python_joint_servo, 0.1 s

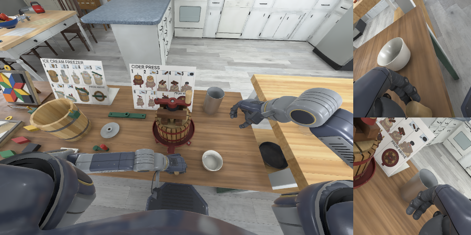R joints 79 81 -77 127 74 -73 26, 402 -225 262, 0 0 -100, 93 36 0, 38, tips 15 20 124, 23 73 125, 6 73 126, -10 40 66, -22 39 59. L joints 64 49 -135 125 27 -50 9, 226 14 47, 0 0 -100, -28 96 0, 22, tips 15 -24 124, 24 -62 125, 6 -62 125, -10 -40 66, -22 -39 59. Torso joints 560. Base. Head 5 54. Camera 105 6 671, 58 5 -81, 9 -100 0
right.servo_j([1.377, 1.408, -1.341, 2.217, 1.296, -1.268, 0.453])
right.gripper.move(0.038)
right.move_thumb(0.015, 0.020, 0.124)
right.move_index(0.023, 0.073, 0.125)
right.move_middle(0.006, 0.073, 0.126)
right.move_ring(-0.010, 0.040, 0.066)
right.move_little(-0.022, 0.039, 0.059)
left.servo_j([1.114, 0.848, -2.356, 2.186, 0.466, -0.877, 0.157])
left.gripper.move(0.022)
left.move_thumb(0.015, -0.024, 0.124)
left.move_index(0.024, -0.062, 0.125)
left.move_middle(0.006, -0.062, 0.125)
left.move_ring(-0.010, -0.040, 0.066)
left.move_little(-0.022, -0.039, 0.059)
torso.move(0.560)
base.move(0.000, 0.000, 0.000)
head.move(0.088, 0.950)

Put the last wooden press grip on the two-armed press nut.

right.move_middle(0.006, 0.073, 0.125)
right.move_ring(-0.010, 0.040, 0.065)
right.move_little(-0.021, 0.038, 0.059)
left.servo_j([1.087, 0.861, -2.291, 2.235, 0.510, -0.935, 0.162])
left.gripper.move(0.005)
left.move_thumb(0.017, -0.040, 0.120)
left.move_index(0.023, -0.053, 0.123)
left.move_middle(0.006, -0.059, 0.123)
left.move_ring(-0.010, -0.040, 0.063)
left.move_little(-0.021, -0.039, 0.057)
head.move(0.086, 0.950)
